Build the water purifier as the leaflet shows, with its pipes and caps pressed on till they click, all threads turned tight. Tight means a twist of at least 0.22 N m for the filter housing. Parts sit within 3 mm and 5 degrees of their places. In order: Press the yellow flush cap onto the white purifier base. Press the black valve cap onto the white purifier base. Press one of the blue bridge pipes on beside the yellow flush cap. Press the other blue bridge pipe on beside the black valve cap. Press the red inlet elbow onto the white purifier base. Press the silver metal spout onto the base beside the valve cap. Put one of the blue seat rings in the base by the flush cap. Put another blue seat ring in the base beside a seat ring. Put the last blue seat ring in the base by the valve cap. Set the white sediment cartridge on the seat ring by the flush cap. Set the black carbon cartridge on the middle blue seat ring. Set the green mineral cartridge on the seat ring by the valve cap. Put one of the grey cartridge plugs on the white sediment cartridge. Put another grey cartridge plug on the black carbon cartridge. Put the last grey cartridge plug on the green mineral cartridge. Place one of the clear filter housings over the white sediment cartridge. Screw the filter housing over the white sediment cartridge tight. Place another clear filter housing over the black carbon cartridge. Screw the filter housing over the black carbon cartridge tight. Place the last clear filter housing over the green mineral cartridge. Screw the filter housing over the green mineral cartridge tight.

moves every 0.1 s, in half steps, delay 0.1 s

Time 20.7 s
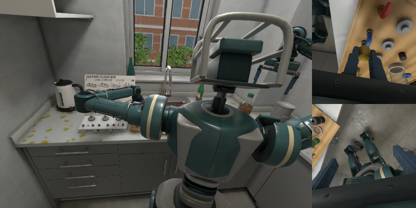C530 R629560397500600501573501432110e671539345 L481648450532595503493499600020e422587387

L392500476
L393498478
L392498480e499508442
L392498485e501510454
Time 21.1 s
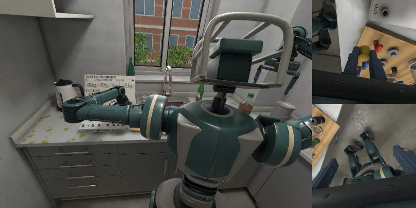C530 R629560397500600501573501432110e671539345 L458648445532595503493499600020e421588372

L391498489e502510469
L389500492
L390500495
L389500497
